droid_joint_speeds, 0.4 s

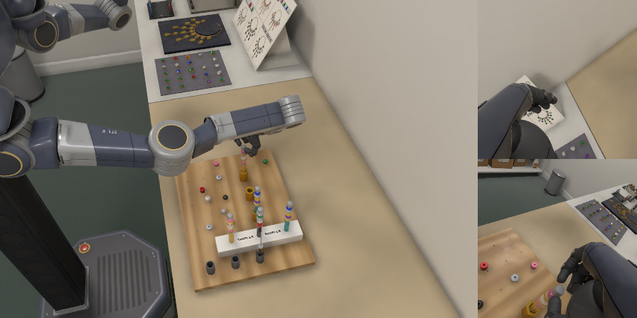R joints 1 79 -77 14 111 -98 -98, 571 -58 149, -16 -4 -99, -40 91 3, 9, tips 17 30 107, 18 65 108, 7 43 74, -10 40 66, -21 39 60. L joints 47 76 -28 93 52 -115 13, 505 339 417, 0 0 -100, -100 0 0, 96, tips 15 12 123, 21 -106 124, 4 -106 125, -13 -107 122, -28 -104 102. Torso joints 627. Base. Camera 390 -814 974, 15 65 -74, 97 -23 -1

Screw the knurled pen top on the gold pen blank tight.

[0.00, 0.00, 0.00, 0.00, 0.00, 0.00, 0.00, 0.99, -0.001, 0.004, 0.000, 0.003, -0.014, 0.000, 0.000, 0.000, 0.000, 0.000, 0.000, 0.000, 0.000, 0.000, 0.000, 0.00, 0.00, 0.00, 0.00, 0.00, 0.00, 0.00, 0.00, 0.000, 0.000, 0.000, 0.000, 0.000, 0.000, 0.000, 0.000, 0.000, 0.000, 0.000, 0.000, 0.000, 0.000, 0.000, 0.000, 0.000, 0.000, 0.000]
